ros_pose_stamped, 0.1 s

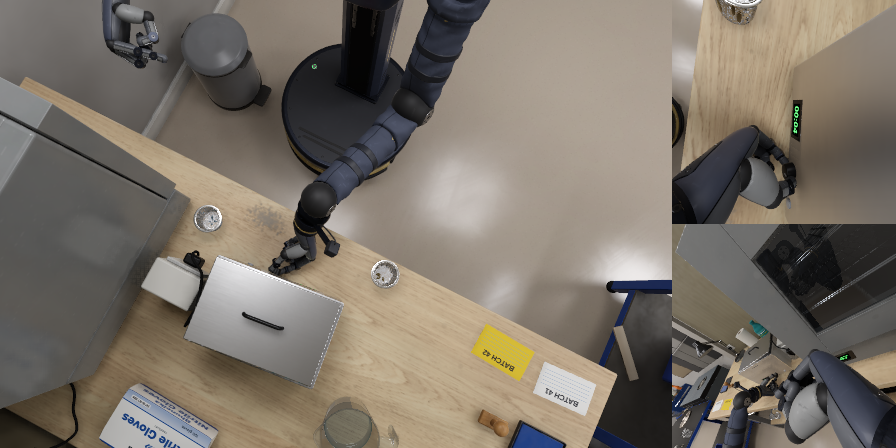R 428 -194 324, 5 96 -27, 97 -12 -23, 0, tips 21 44 81, 18 48 125, 6 44 74, -10 40 66, -22 39 60. L 674 131 34, 82 -47 -33, 5 -51 86, 7, tips 15 -31 123, 15 -63 125, 7 -43 69, -10 -40 61, -21 -39 56. Camera 651 264 1112, -12 -6 -99, -45 89 0
right_pose: {position: {x: 0.4281, y: -0.1945, z: 0.3236}, orientation: {x: -0.640, y: -0.473, z: -0.387, w: 0.466}}
right_gripper: {position: 0.0000}
right_thumb: {thumb_x: 0.0210, thumb_y: 0.0442, thumb_z: 0.0806}
right_index: {index_x: 0.0175, index_y: 0.0479, index_z: 0.1246}
right_middle: {middle_x: 0.0063, middle_y: 0.0439, middle_z: 0.0741}
right_ring: {ring_x: -0.0103, ring_y: 0.0402, ring_z: 0.0658}
right_little: {little_x: -0.0221, little_y: 0.0388, little_z: 0.0599}
left_pose: {position: {x: 0.6743, y: 0.1312, z: 0.0343}, orientation: {x: 0.775, y: 0.249, z: 0.393, w: 0.427}}
left_gripper: {position: 0.0071}
left_thumb: {thumb_x: 0.0151, thumb_y: -0.0311, thumb_z: 0.1234}
left_index: {index_x: 0.0153, index_y: -0.0630, index_z: 0.1248}
left_middle: {middle_x: 0.0066, middle_y: -0.0435, middle_z: 0.0694}
left_ring: {ring_x: -0.0097, ring_y: -0.0402, ring_z: 0.0615}
left_little: {little_x: -0.0208, little_y: -0.0395, little_z: 0.0559}

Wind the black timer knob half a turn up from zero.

right_pose: {position: {x: 0.4278, y: -0.1945, z: 0.3238}, orientation: {x: -0.640, y: -0.473, z: -0.387, w: 0.466}}
right_thumb: {thumb_x: 0.0210, thumb_y: 0.0443, thumb_z: 0.0806}
right_index: {index_x: 0.0169, index_y: 0.0482, index_z: 0.1247}
right_middle: {middle_x: 0.0064, middle_y: 0.0438, middle_z: 0.0748}
right_ring: {ring_x: -0.0099, ring_y: 0.0397, ring_z: 0.0666}
right_little: {little_x: -0.0220, little_y: 0.0389, little_z: 0.0600}
left_pose: {position: {x: 0.6741, y: 0.1303, z: 0.0345}, orientation: {x: 0.816, y: 0.218, z: 0.404, w: 0.352}}
left_gripper: {position: 0.0000}
left_thumb: {thumb_x: 0.0164, thumb_y: -0.0489, thumb_z: 0.1174}
left_index: {index_x: 0.0185, index_y: -0.0434, index_z: 0.1179}
left_middle: {middle_x: 0.0066, middle_y: -0.0435, middle_z: 0.0664}
left_ring: {ring_x: -0.0097, ring_y: -0.0402, ring_z: 0.0585}
left_little: {little_x: -0.0201, little_y: -0.0404, little_z: 0.0546}
